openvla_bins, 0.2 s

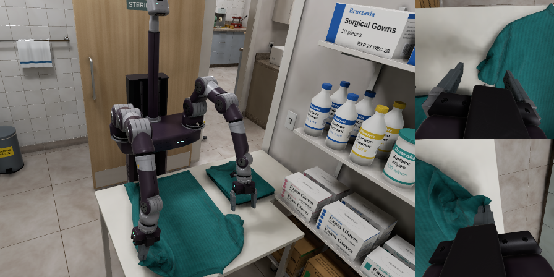R -250 447 1089, -21 94 28, -82 -2 -57, 3. L 167 319 1335, 0 98 18, -95 6 -31, 94. Base. Camera 1815, 10 -87 -48

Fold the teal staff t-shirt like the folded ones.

118 130 122 126 127 130 0 128 128 128 128 128 128 254 128 128 128
